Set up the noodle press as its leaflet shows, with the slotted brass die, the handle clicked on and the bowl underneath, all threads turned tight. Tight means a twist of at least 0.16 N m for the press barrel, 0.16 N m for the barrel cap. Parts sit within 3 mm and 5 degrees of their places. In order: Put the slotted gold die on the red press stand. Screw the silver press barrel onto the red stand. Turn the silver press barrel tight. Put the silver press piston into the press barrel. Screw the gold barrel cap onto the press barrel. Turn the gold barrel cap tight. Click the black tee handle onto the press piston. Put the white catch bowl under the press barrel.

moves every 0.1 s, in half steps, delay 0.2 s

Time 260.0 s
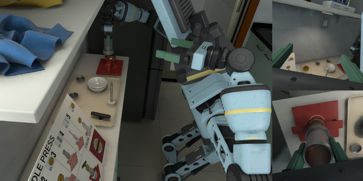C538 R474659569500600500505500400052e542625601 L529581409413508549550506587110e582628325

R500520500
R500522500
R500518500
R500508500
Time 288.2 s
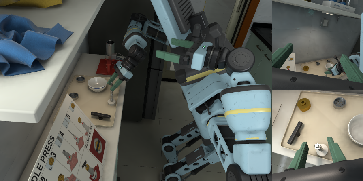C538 R482674476443578476461500592045e514622566 L529580408413508549550506587110e582628325

R500500500500500500460
R500500500500500500460
R500500500500500500460
hold
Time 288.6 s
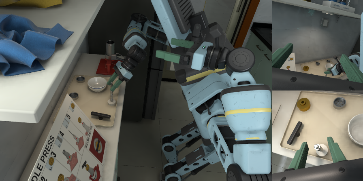C538 R482674476443578476461500592032e514622566 L529580408413508549550506587110e582628325

hold
hold
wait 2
R501486502
R499468507500502500500
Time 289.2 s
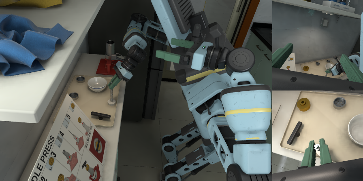C538 R482674476443578476461500592011e514622566 L529580408413508549550506587110e582628325

R498452529500506500500
R498442554500510500500
R499438573500514500500e541466556
R496442588500518500500e549470563
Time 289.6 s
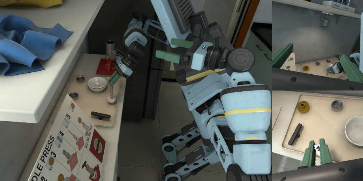C538 R482666480442578478464500593011e518617571 L529580408413507549550506587110e582628325

R497444594500518500500e554478565
R495444595500518500500
R495442595500518500500
R497442594500520500500
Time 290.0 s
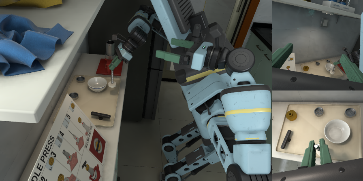C538 R481654499440578485476500597011e529612585 L529580408413507549550506586110e582628325

R497444594501520502500
R497444594501518502500e556496545
R497444594500518500500e555494538
R497444594500518500500e550496532
